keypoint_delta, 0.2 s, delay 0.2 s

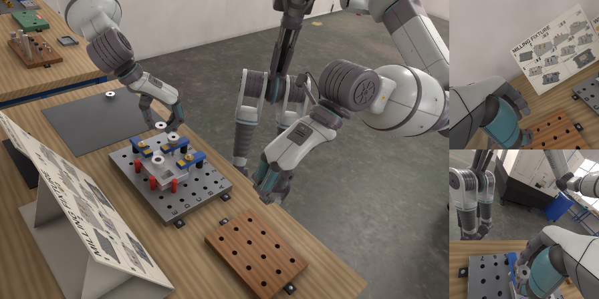R -110 613 810, 0 100 0, 100 0 2, 24, tips 21 33 153, 34 77 155, 9 78 154. L 167 528 516, 0 100 0, 74 0 67, 28, tips 22 -34 153, 34 -82 155, 9 -82 154. Camera 755, 7 64 76, 99 -12 0

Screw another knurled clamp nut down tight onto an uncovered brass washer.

R539494474517500495487500499t502516496i499492498m500494498 L501500500496501497502501503t500500500i500500500m500500500
